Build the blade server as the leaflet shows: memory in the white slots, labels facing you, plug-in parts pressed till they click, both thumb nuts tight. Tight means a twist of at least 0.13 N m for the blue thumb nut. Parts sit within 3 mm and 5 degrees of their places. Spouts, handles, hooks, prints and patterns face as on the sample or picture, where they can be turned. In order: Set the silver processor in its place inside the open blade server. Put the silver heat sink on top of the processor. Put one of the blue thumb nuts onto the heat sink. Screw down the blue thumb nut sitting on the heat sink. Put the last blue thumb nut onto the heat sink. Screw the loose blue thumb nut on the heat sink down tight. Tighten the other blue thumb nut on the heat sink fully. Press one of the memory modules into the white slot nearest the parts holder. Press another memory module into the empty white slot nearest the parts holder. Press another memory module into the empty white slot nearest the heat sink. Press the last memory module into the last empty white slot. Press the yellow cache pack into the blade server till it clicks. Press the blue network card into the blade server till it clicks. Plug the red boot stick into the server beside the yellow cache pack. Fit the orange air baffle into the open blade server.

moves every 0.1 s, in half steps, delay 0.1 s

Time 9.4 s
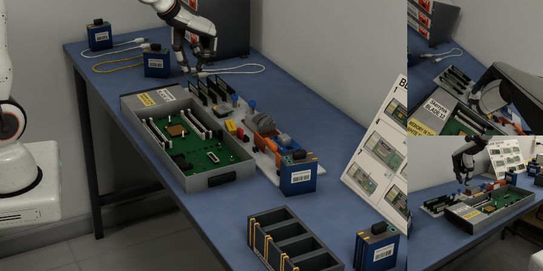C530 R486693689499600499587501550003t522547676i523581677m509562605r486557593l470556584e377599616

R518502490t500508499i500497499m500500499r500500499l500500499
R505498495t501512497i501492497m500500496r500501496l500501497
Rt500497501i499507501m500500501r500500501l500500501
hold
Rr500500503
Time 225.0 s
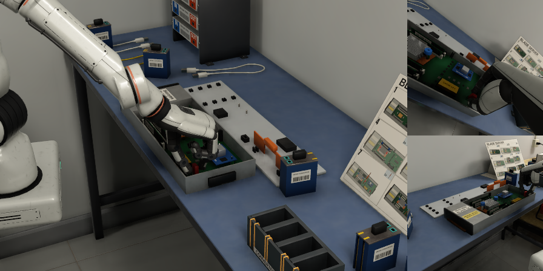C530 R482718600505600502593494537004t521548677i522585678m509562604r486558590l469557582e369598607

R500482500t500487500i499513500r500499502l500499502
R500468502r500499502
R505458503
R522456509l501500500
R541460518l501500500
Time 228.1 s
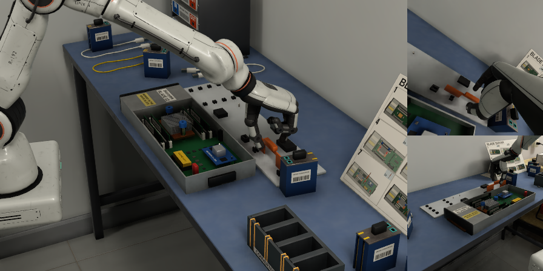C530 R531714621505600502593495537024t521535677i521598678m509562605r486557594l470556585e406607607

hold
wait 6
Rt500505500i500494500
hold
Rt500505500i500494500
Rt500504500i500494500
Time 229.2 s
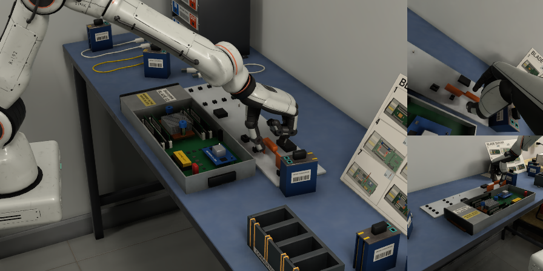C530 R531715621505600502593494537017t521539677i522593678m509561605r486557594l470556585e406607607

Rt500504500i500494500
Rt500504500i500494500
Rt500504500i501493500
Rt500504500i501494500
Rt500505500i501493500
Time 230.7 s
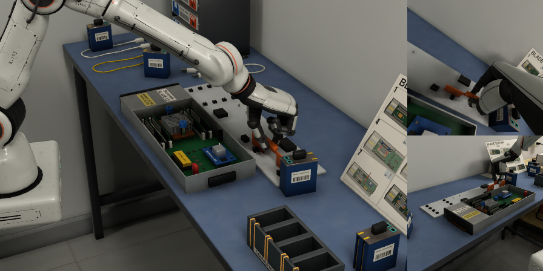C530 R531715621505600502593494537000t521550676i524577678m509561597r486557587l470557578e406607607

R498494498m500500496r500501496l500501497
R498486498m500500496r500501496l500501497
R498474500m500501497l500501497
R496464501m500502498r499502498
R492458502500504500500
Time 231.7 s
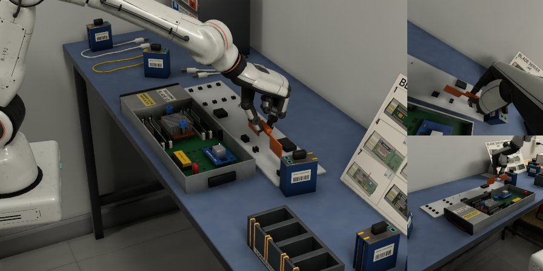C530 R525702623506600502597494522000t521550676i524577678m509564589r485561579l469560572e393602609

R460492513498528500500
R460494515500528500500
R458494515500528500500
R458494513498530502500
R456494514498532502500t504518494
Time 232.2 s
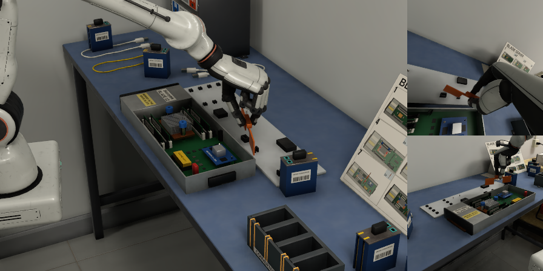C530 R514701627507600500600493495000t521550676i524577678m509564589r485561579l469560572e381599611

R454494514498534500500
R452492514498534500500
R452492514498536502500
R452494514498536502500
R452494516498536502500
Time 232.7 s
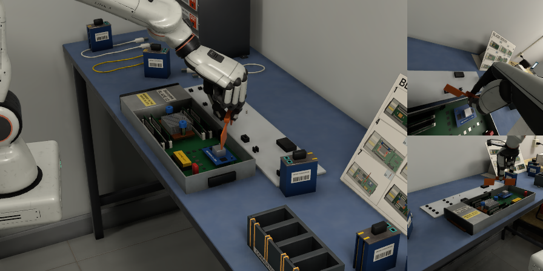C530 R503699630508600498594492466000t522550676i524578678m509564589r485561579l469560572e374598611

R452494514498534502500
R452494514498534502500
R450494515498536502500
R452496514498536502500
R454496514498534502500
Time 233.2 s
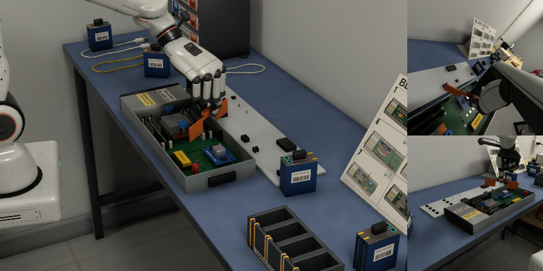C530 R491697634508600495577491437000t522550676i524578678m509564589r485561579l469560572e371598611

R460504513499530504500
R465514510501526504500
R475526507501518504500
R484530503499510504500
R494528499
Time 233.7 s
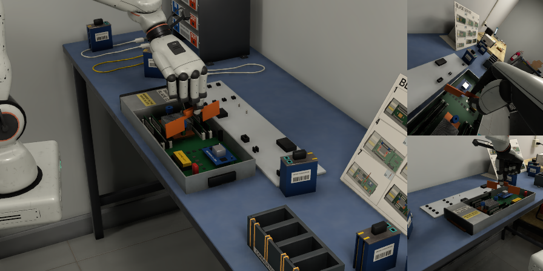C530 R481699637507600494559491419000t522550676i524578678m509564589r485561579l469560572e373598614

R498520498
R498512498
R498504498
hold
hold
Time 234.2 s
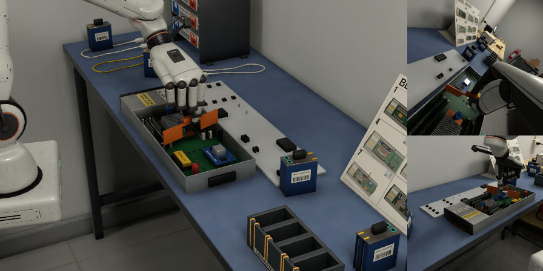C530 R480704638505600493558491419000t522550676i524578678m509564589r485561579l469560572e376598615

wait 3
R500498498502504500500
R497500497502506500500
R497504497
R498506498500502500500
R500506498500506500500
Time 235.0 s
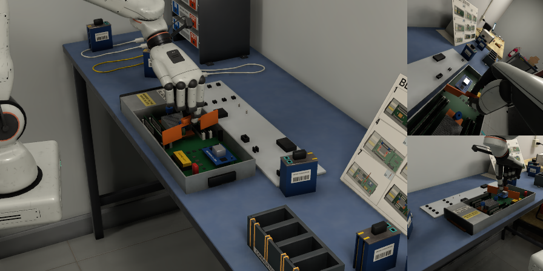C530 R480704637506600494555492417000t522550676i524578678m509564589r485561579l469560572e376598616

R500508498500514500500
R500508498500522500500
R498504500500528500500
R498506498500522500500
R500508498500512500500
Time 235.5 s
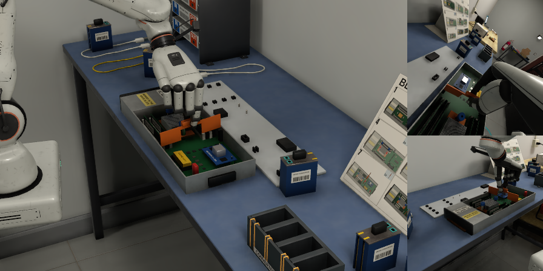C530 R480706637505600493541492409000t522550676i524578678m509564589r485561579l469560572e381600619

R500508498
R500510498
hold
hold
R498506498
R498502498t505517495
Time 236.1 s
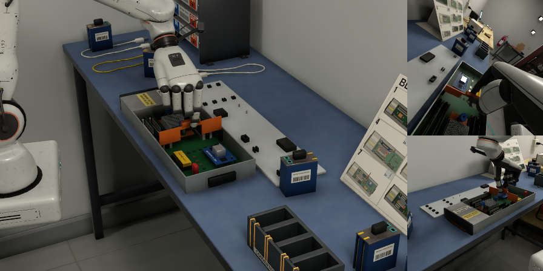C530 R480707637505600493536492407000t522550676i524578679m509564589r485561579l469560572e383600620

R500494498
R500486498
R500478498
R498478498
R498482498
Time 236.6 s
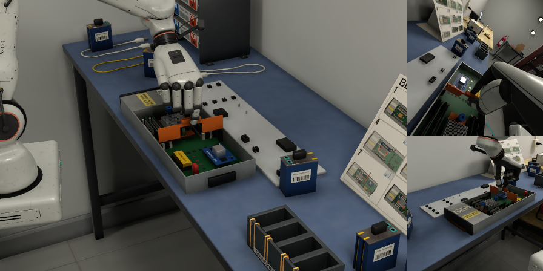C530 R480704637504600493536492407000t524550676i524578678m509564589r485561579l469560572e382600620

R500490498
R500494498
hold
hold
hold
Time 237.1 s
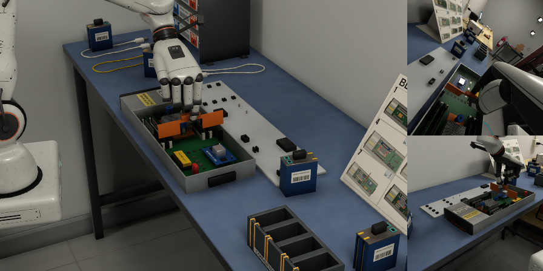C530 R480702637504600493537491407000t524550676i524578678m509564589r485561579l469560572e381600619

hold
R500500498
hold
R500500498
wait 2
R498492498
R500486498500498502500
R500482498500494502500
R502484498501490504500t502518494
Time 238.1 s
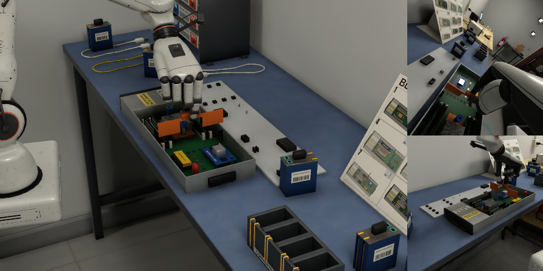C530 R480700637504600493538492408000t524550676i524578678m509564589r485561579l469560572e381599619

R502494498501482506500
R502506498502478508500
R502516498500478508500
R500520500499482506500
R500518500501490504500
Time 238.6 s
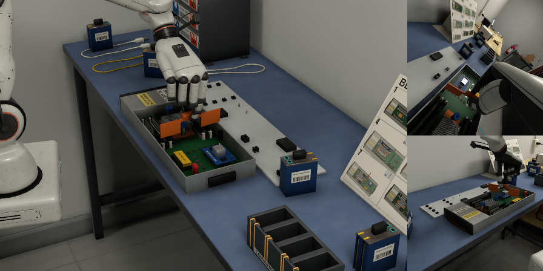C530 R481701637498600493553495416000t523550676i524578678m509564589r485561579l469560572e379599617

R500512498500496500500
R500506498500498500500
hold
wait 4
R498498498500502500500
R498500498500504500500
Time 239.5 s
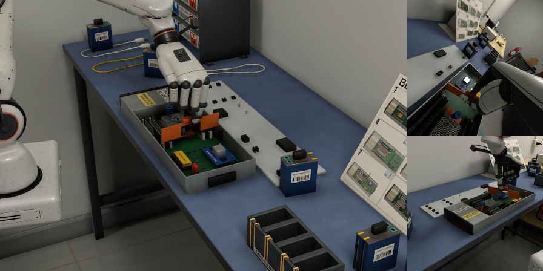C530 R481704637497600493556496417000t523550676i524578678m509564589r485561579l469560572e379599617

R498502498
R500506498502502500500
R500506498502506500500
R498508498500514500500
R498506498500524500500
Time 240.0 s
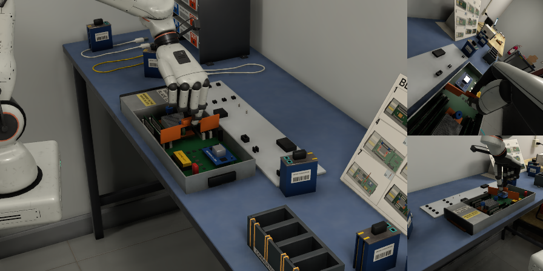C530 R480706637497600494552496415000t523550676i524578678m509564589r485561579l469560572e381600618

R500504498500528500500
R500506498500520500500
R500508498500510500500
R499508496
hold
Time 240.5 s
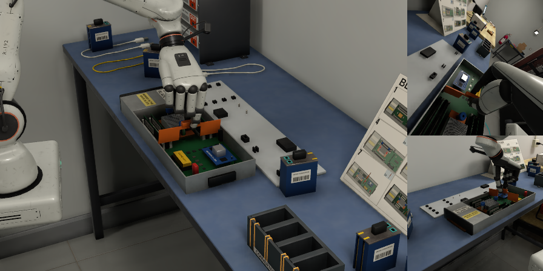C530 R480708637496600494536496407000t522550676i524578678m509564589r485561579l469560572e386601621

R498502498
hold
hold
hold
R500496498
R500492498500502500500
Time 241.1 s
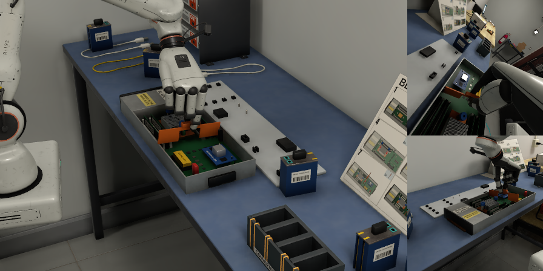C530 R480708637496600494537496407000t522550676i524578678m509564589r485561579l469560572e386601621

R500486498
R500480498
R497478497
R497478497
R500482498
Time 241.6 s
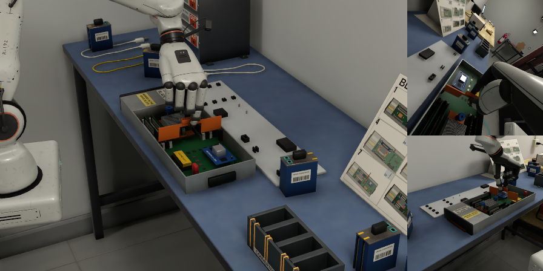C530 R480705637496600494536496407000t522550676i524578678m509564589r485561579l469560572e385601621

R500488500
hold
hold
hold
R500492498
R500486498500498500500
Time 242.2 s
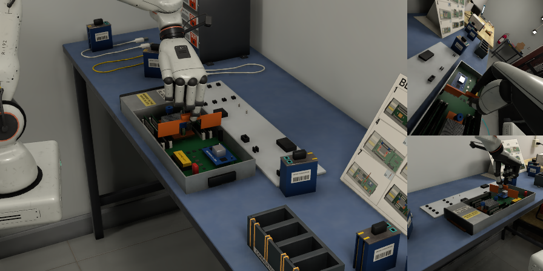C530 R480702637496600494536496407000t522550676i524578678m509564589r485561579l469560572e384600620

R498484498500494498500
R498488498500492498500
R498494498500488498500
R498504498501484496500
R498514498501484496500t505518495
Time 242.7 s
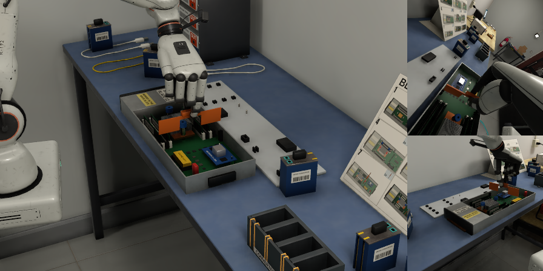C530 R481699637497600494542495409000t522550676i524578678m509564589r485561579l469560572e382600619

R498518498501486496500
R498516498
R498512498500496498500
hold
hold
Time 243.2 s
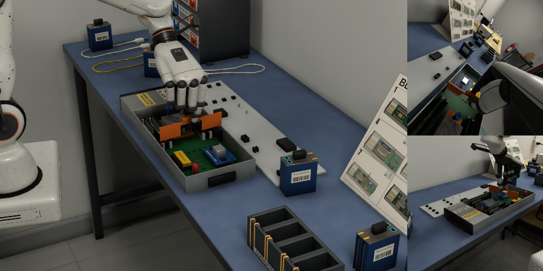C530 R481704637501600494551494414000t524550677i524578679m509564589r485561579l469560572e379599617

hold
Rt502518494
hold
hold
R499500496507494503500
R499500496511490504500
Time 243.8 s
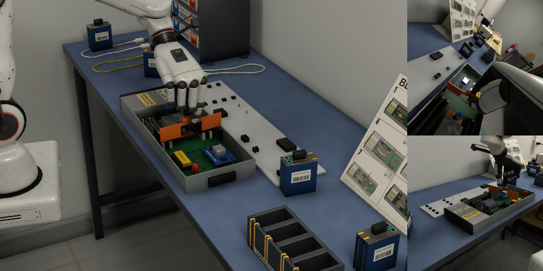C530 R481704637501600494551494414000t524550677i524578679m509564589r485561579l469560572e379599617

R499498494513488503500
R499496494511488502500
R499498494506494501500
hold
R498498500
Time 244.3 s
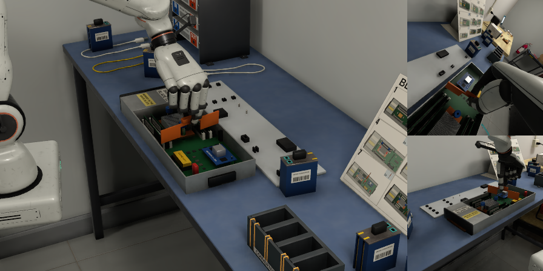C530 R480704637498600502559503419000t524550677i524578679m509564589r485561579l469560572e375598614

R498498500
hold
hold
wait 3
R498498498495496497500t501518494
R496500501490492494500
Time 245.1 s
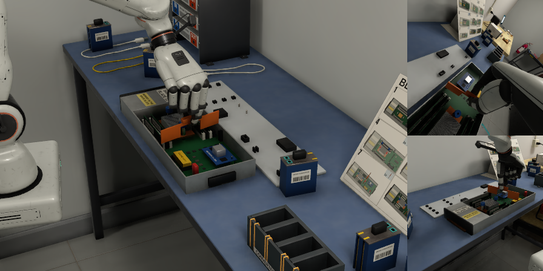C530 R480704637498600502558503419000t524550677i524578679m509564589r485561579l469560572e375598614

R496502501
R498506498497500497500
R500508498500506498500
R500508500500514500500
R500506500500522500500
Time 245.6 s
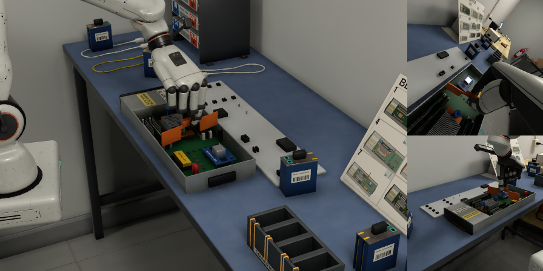C530 R480706637502600498559497419000t523550677i524578679m509564589r485561579l469560572e376598615

R498504498500526500500
R498506498500522500500
R500508498500512500500
R500510498500506502500
hold
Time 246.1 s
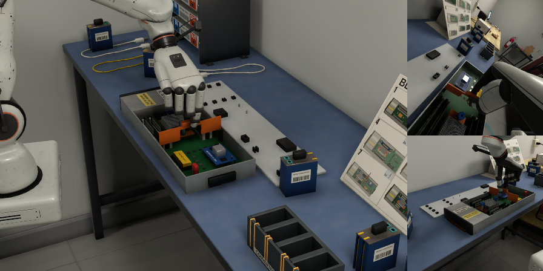C530 R480707637502600498544497410000t523550676i524578679m509564589r485561579l469560572e381599618

R498510498
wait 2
R498508498
R498504498
R498496498
R498488498
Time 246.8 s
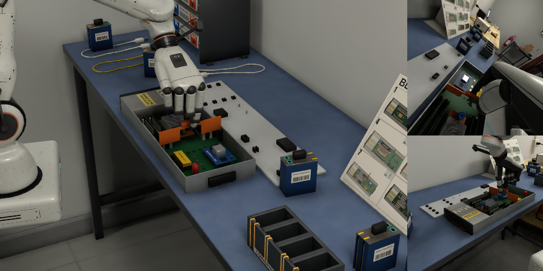C530 R480707637501600498543497410000t523550676i524578679m509564589r485561579l469560572e381599618

R500480498
R500476498
R500482498
R500490498
R500494498
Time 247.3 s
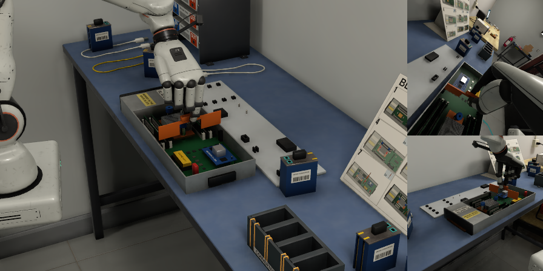C530 R480702637501600498543498410000t523550676i524578679m509564589r485561579l469560572e379599617

hold
hold
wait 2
R498502498
R500502498
R500504500498502500500
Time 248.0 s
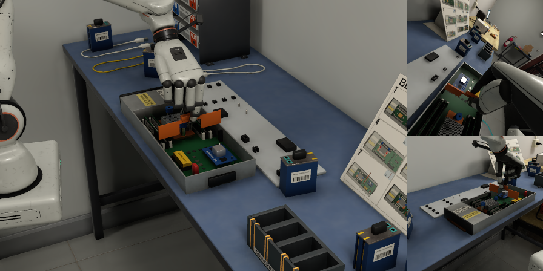C530 R480702637501600498543497410000t523550676i524578679m509564589r485561579l469560572e379599617

R500504500498504502500
R500506500498504502500
R500504498497502503500
R500504500497502503500
R502504500498504502500
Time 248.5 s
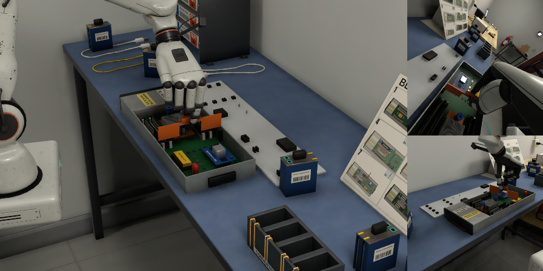C530 R480704637499600495541496409000t523550676i524578679m509564589r485561579l469560572e382600619

R502504500
R500502498
R498500498498500500500
R498500498
hold
